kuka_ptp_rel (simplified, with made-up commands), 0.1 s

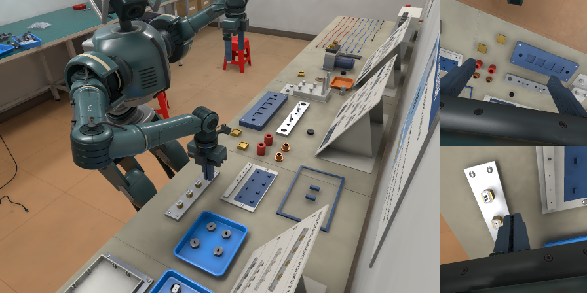R joints 91 51 -102 117 -94 79 -17, 398 -199 60, 0 0 -100, 99 -12 0, 3. L joints 120 47 -84 115 121 -106 73, 344 172 322, 0 0 -100, 0 100 0, 110. Torso joints 349. Base. Camera 740 -846 725, -33 73 -60, 92 40 -3

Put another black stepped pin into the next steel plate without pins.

R: PTP_REL {A1 -0.14, A2 1.59, A3 -0.18, A4 2.18, A5 -0.63, A6 0.05, A7 0.66}
R: GRIP(5.0)
